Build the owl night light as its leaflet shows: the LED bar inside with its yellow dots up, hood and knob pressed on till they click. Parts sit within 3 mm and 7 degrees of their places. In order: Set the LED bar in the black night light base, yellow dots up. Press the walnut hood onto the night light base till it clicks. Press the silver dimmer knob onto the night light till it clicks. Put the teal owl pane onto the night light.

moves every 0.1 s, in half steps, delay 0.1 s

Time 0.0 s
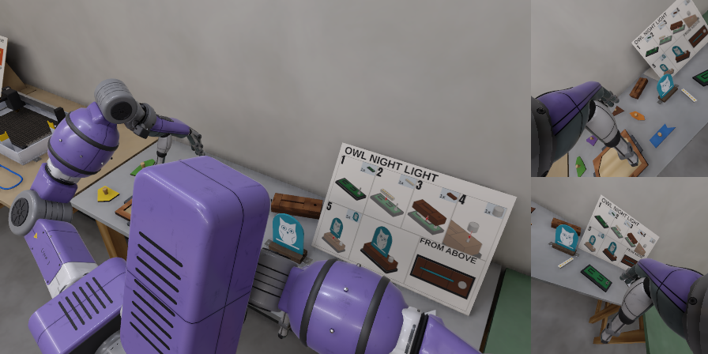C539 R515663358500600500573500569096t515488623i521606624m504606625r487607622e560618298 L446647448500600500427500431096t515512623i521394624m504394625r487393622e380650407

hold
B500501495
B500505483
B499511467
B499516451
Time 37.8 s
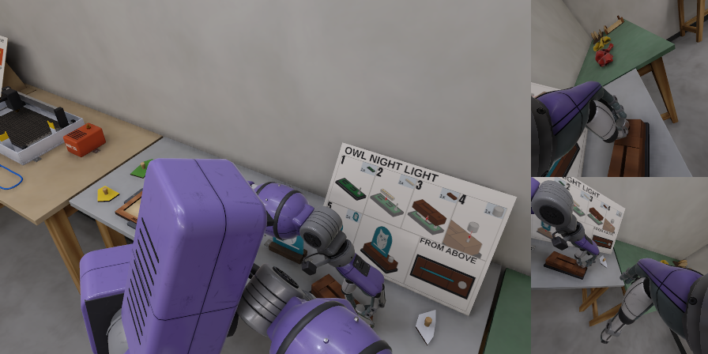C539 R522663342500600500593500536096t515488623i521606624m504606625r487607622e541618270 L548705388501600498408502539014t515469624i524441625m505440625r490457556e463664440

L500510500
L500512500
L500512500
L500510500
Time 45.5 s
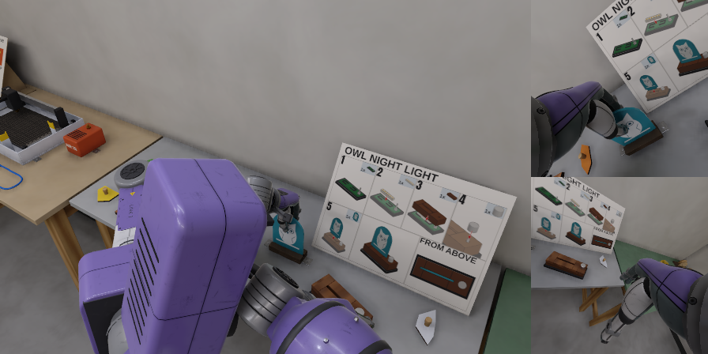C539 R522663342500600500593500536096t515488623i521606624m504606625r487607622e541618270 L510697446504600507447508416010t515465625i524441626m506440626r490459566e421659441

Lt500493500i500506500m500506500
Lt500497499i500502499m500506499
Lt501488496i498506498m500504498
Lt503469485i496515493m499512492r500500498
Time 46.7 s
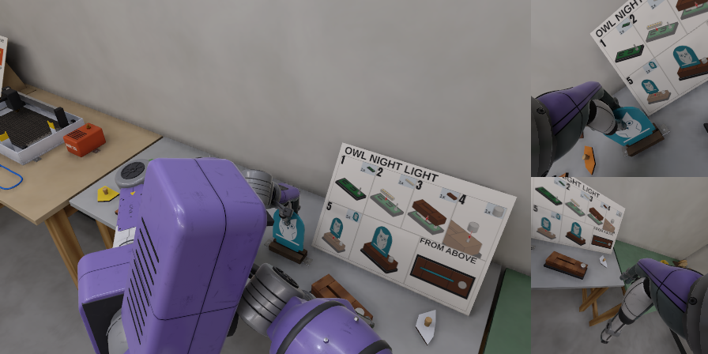C539 R522663342500600500593500536096t515488623i521606624m504606625r487607622e541618270 L510691445504600507446508416000t515458624i524446626m507445625r490459560e423658441

Re499500502 L544458435502514501500r500499498e567484509
L551476422503518504500e578482506
L554484415503520504500e587484501
L551492416503520504500e585486496
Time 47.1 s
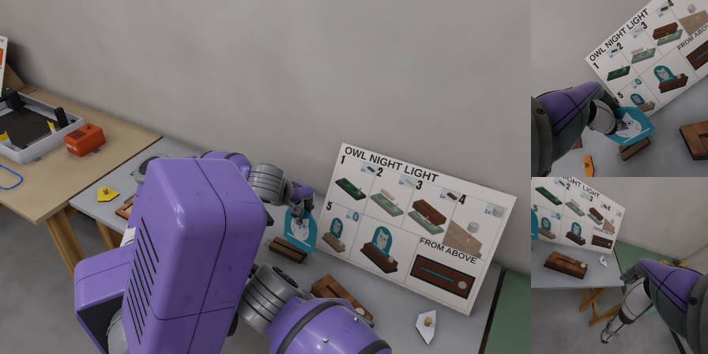C539 R522663342500600500593500536096t515488623i521606624m504606625r487607622e541618270 L519681433504600508438508422000t515458624i524446626m507445625r490458557e436655443

L551494416503520504500e584486493
L551498416501522503500e585490487
L552504414501522503500e585494483
L547512425501520503500e574494482
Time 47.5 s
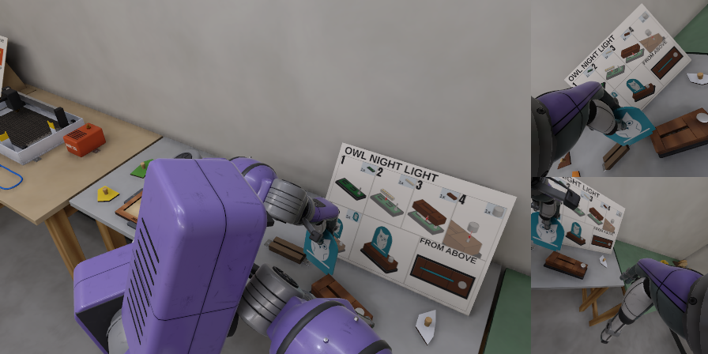C539 R522663342500600500593500536096t515488623i521606624m504606625r487607622e541618270 L530680415502600509427508432000t515458624i524446626m507445625r490457557e455652442

L539516441502516501500
L526520462500510500500
L513524480500504500500
L504516493
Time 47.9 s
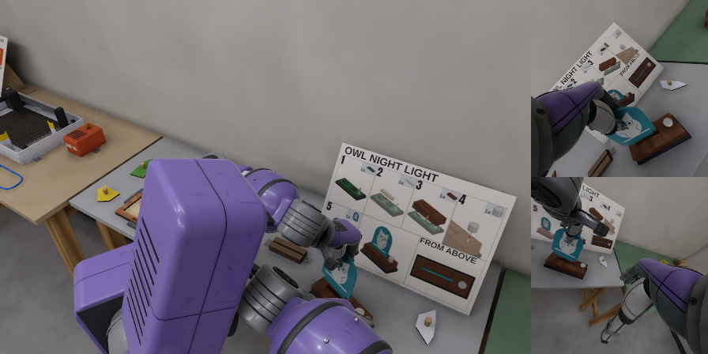C539 R523663342500600500593500536096t515488623i521606624m504606625r487607622e541618270 L538683402502599510419508441000t515458624i524446626m507445625r490457557e468652438

hold
L500500500
hold
hold
hold
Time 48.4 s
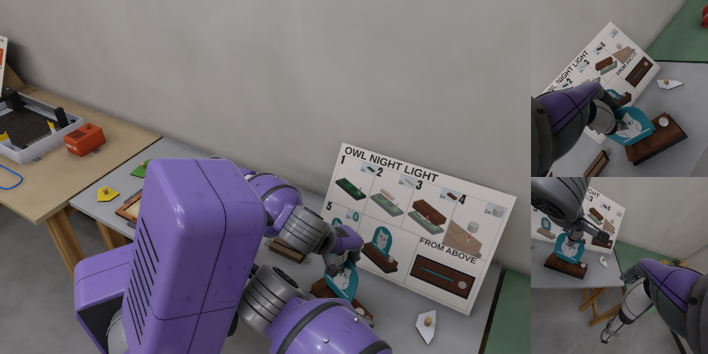C539 R522663342500600500593500536096t515488623i521606624m504606625r487607622e541618270 L539686401502599510419508442000t515458624i524446626m507445625r490457557e469653438

L497502501501500498500t508454469i493527485r500499499
L497504501501498494500
L496506500501498494500
L498506499503498495500
L498504499
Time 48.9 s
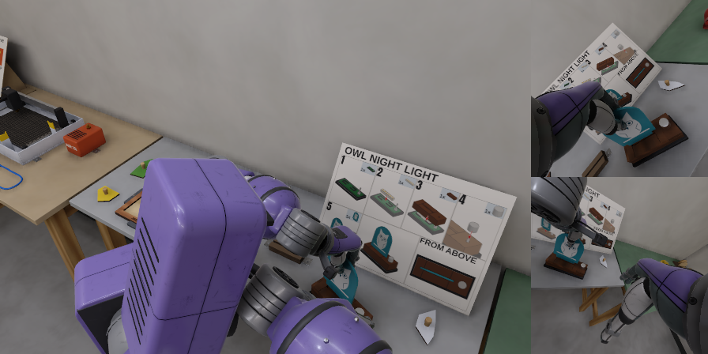C539 R522663342500600500593500536096t515488623i521606624m504606625r487607622e541618270 L538686401505599511420511441000t515458624i524446626m507445625r490456556e468654438

hold
hold
hold
hold
L500502500498500499500
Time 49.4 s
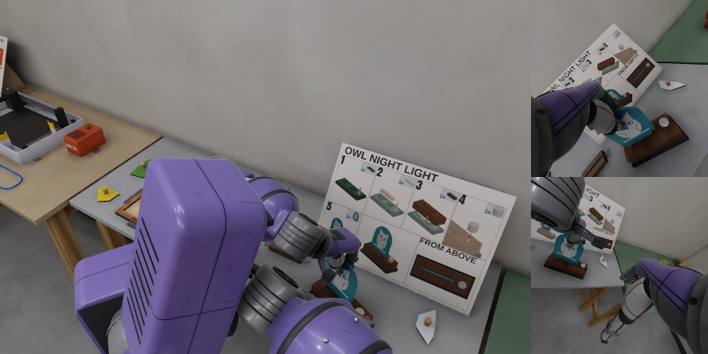C539 R522663342500600500593500536096t515488623i521606624m504606625r487607622e541618270 L538687401506599512420512441000t515458624i524446626m507445625r490456556e468654438

L501504503
L501504503498502499500
L500506500
L502506496
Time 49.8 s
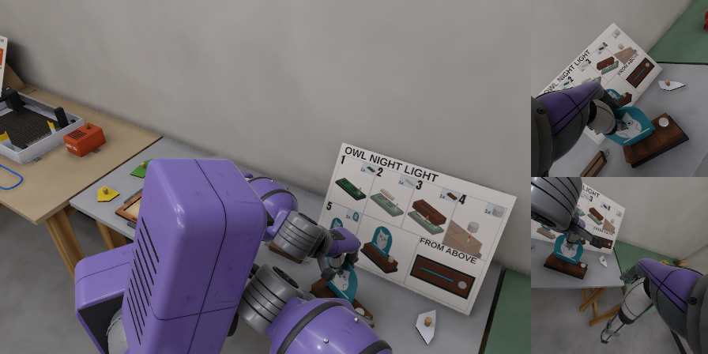C539 R522663342500600500593500536096t515488623i521606624m504606625r487607622e541618270 L538688401507599511420512441000t515458624i524446626m507445625r490456556e467655438

L503504495
L502504496
L500508500498500499500
L498510504495500497500
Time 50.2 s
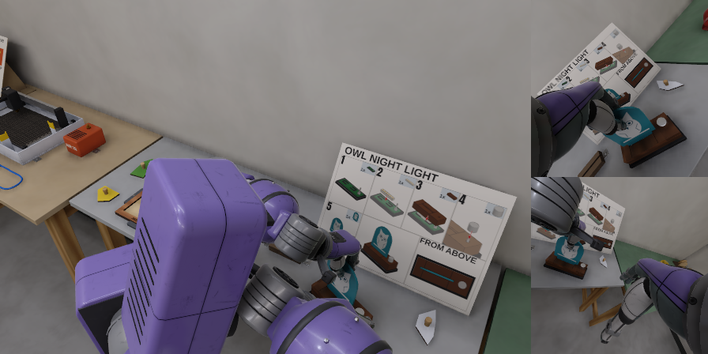C539 R522663342500600500593500536096t515488623i521606624m504606625r487607622e541618270 L539689400507599510420512441000t515458624i524446626m507445625r490456556e467655438

L495510506493500496500
L494508508494500495500
L494506508496500496500
L496504504496500498500
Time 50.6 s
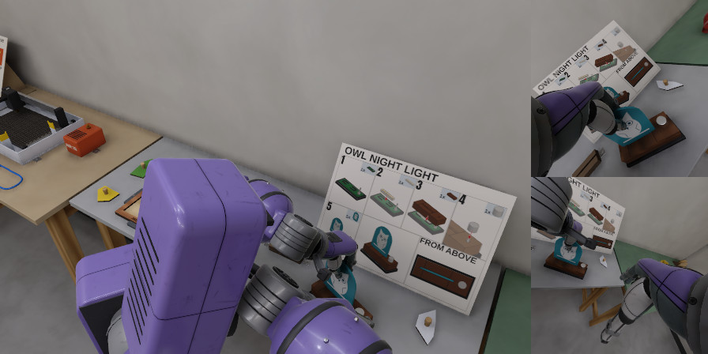C539 R522663342500600500593500536096t515488623i521606624m504606625r487607622e541618270 L538691402510599506420512441000t515458624i524446626m507445625r490456556e464657440

hold
hold
Lt506464480i495521490m498518489
Lt502487495i499508497m499507497
Lt500501500i500499500m500499500
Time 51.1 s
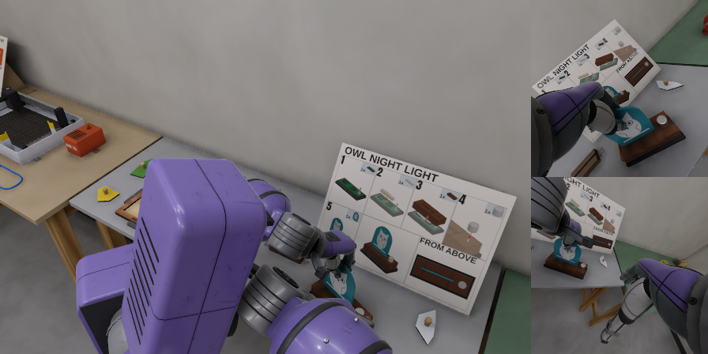C539 R522663342500600500593500536096t515488623i521606624m504606625r487607622e541618270 L537691402510599505420511441000t515459624i524446626m507445625r490456556e462658440

Lt500501500
Lt500501500i499498500m500498500
Li499498500m500498500
Lt500506499i500495500m500494500r500501501
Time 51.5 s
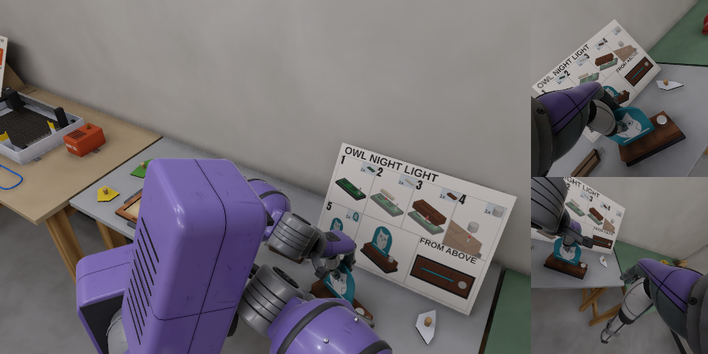C539 R522663342500600500593500536096t515488623i521606624m504606625r487607622e541618270 L537691402510599505420511441004t515462625i524443626m507443625r490456556e462658440

L500496500t500512499i500490499m500489500r500502505
L500482500t500510500i500492500m500492500r500501505
L502466501i500496500m500497500r500501505
L500446500t500501500r500501505e506472496
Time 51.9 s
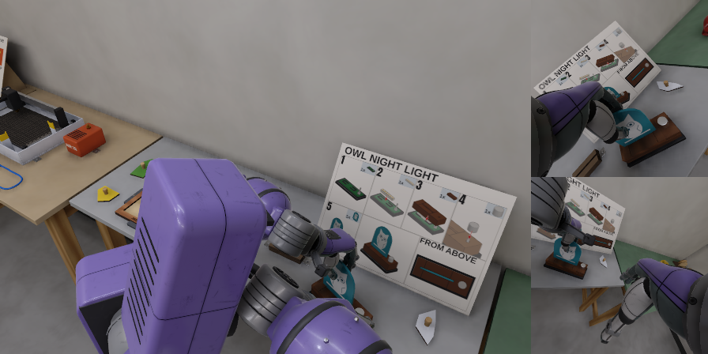C539 R522663342500600500593500536096t515488623i521606624m504606625r487607622e541618270 L537689402510599505420511441023t515472624i524434626m507433625r490458560e462657440

L494432504r500501504e500466500
L468440524r500501503e463474506
L441458546
L424470558
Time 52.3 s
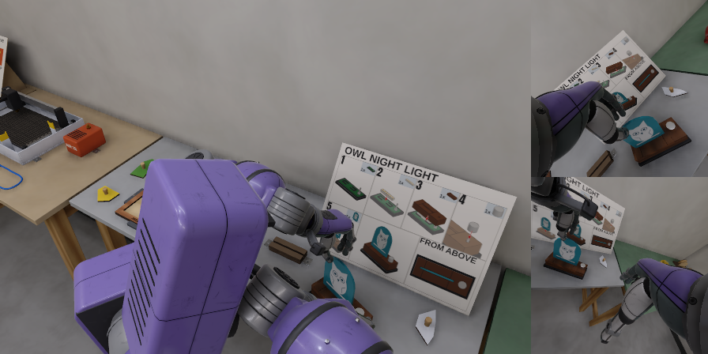C539 R523663342500600500593500536096t515488623i521606624m504606625r487607622e541618270 L533676405510599505420511441023t515472624i524435626m507434625r490459565e460651440

L421478559500500500500r500500501
L428482553
L438486547
L455490536
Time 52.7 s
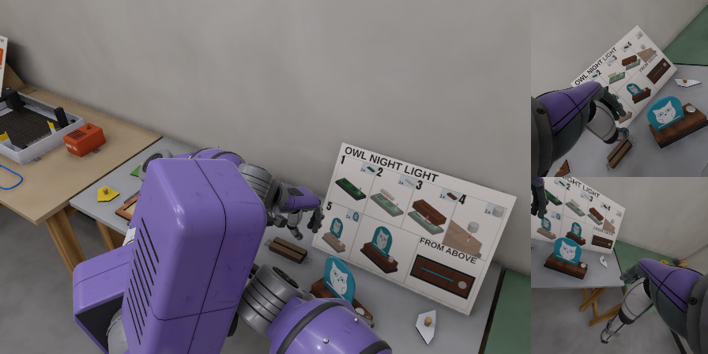C539 R522663342500600500593500536096t515488623i521606624m504606625r487607622e541618270 L517672417511599505420512441023t515472624i524435626m507434625r490460566e438653443

L470492523
L485496512
hold
hold
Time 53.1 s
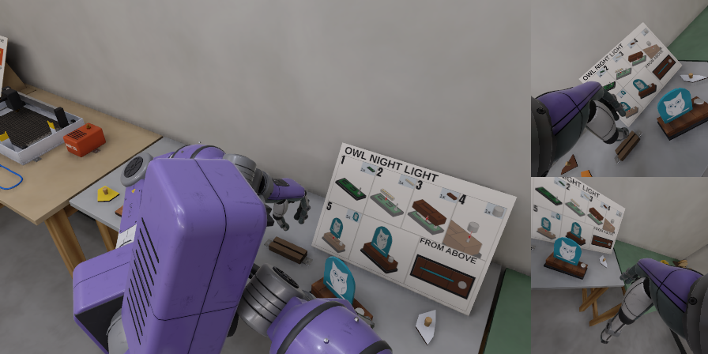C539 R522663342500600500593500536096t515488623i521606624m504606625r487607622e541618270 L511670421511599505420512441023t515472624i524435626m507434625r490460566e427654442

hold
hold
hold
hold
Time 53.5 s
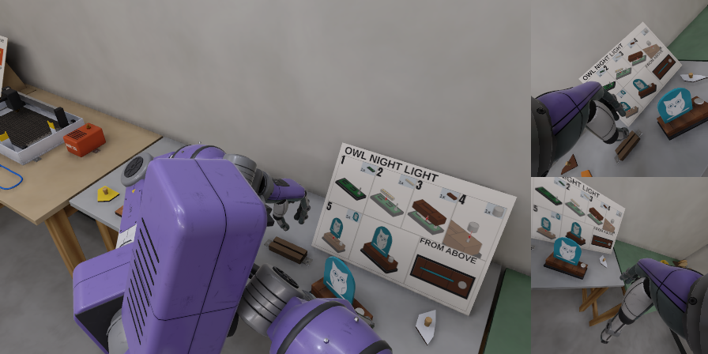C539 R522663342500600500593500536096t515488623i521606624m504606625r487607622e541618270 L511671421510599505420511441023t515472624i524435626m507434625r490460566e427654442

hold
hold
hold
hold
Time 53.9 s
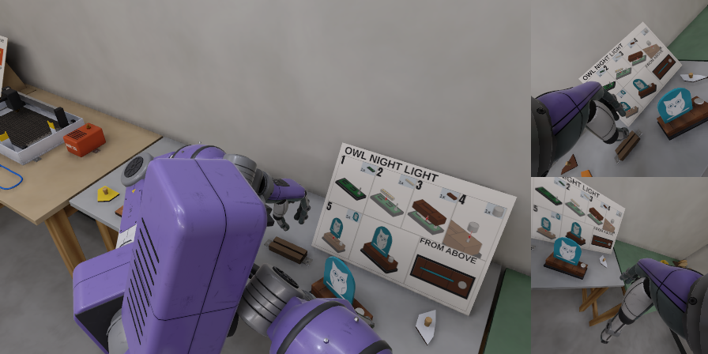C539 R522663342500600500593500536096t515488623i521606624m504606625r487607622e541618270 L511671421510599505420511441023t515472624i524435626m507434625r490460566e427654442

done
